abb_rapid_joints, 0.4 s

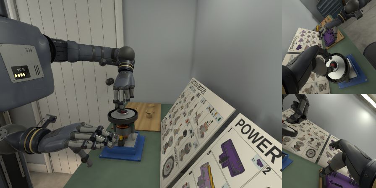R joints -30 12 -23 138 -50 -29 52, 413 -124 126, 76 11 -64, 65 -3 76, 96, tips 15 -12 123, 21 106 124, 4 106 125, -13 107 122, -28 104 102. L joints 82 50 -85 119 97 -54 -21, 423 71 177, 3 -4 -100, -7 100 -4, 23, tips 14 -27 124, 24 -65 125, 6 -65 125, -10 -41 58, -21 -40 53. Torso joints 750. Base. Camera 561 -421 372, -12 95 -28, 99 12 -1
T_ROB_R: MoveAbsJ [-29.7,12.2,-22.8,138.3,-50.4,-28.8,52.0], vmax, fine, tool0;
T_ROB_R: g_MoveTo 96.0;
T_ROB_R: Set_thumb [15.0,-12.1,123.1];
T_ROB_R: Set_index [21.1,105.7,124.2];
T_ROB_R: Set_middle [4.0,106.4,125.3];
T_ROB_R: Set_ring [-12.5,106.7,121.6];
T_ROB_R: Set_little [-28.2,104.4,102.2];
T_ROB_L: MoveAbsJ [82.2,50.0,-85.4,119.3,96.5,-53.6,-21.5], vmax, fine, tool0;
T_ROB_L: g_MoveTo 23.1;
T_ROB_L: Set_thumb [14.4,-27.1,124.1];
T_ROB_L: Set_index [23.8,-65.2,125.1];
T_ROB_L: Set_middle [5.7,-65.3,125.0];
T_ROB_L: Set_ring [-9.9,-41.0,58.4];
T_ROB_L: Set_little [-21.3,-39.9,52.8];
Set_torso [750.2];
Set_base [0.0,0.0,0.0];

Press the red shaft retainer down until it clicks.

T_ROB_R: MoveAbsJ [-29.7,12.2,-22.9,138.3,-50.4,-28.8,51.9], vmax, fine, tool0;
T_ROB_R: Set_thumb [14.9,-12.0,123.1];
T_ROB_R: Set_index [21.1,105.6,124.3];
T_ROB_R: Set_middle [3.9,106.3,125.3];
T_ROB_R: Set_ring [-12.6,106.7,121.6];
T_ROB_R: Set_little [-28.2,104.3,102.2];
T_ROB_L: MoveAbsJ [83.1,46.5,-85.7,117.1,96.8,-55.7,-19.3], vmax, fine, tool0;
T_ROB_L: g_MoveTo 24.3;
T_ROB_L: Set_thumb [14.5,-26.9,124.1];
T_ROB_L: Set_index [23.8,-66.7,125.1];
T_ROB_L: Set_middle [5.7,-66.7,125.1];
T_ROB_L: Set_ring [-9.9,-40.8,63.2];
T_ROB_L: Set_little [-21.2,-39.0,58.4];
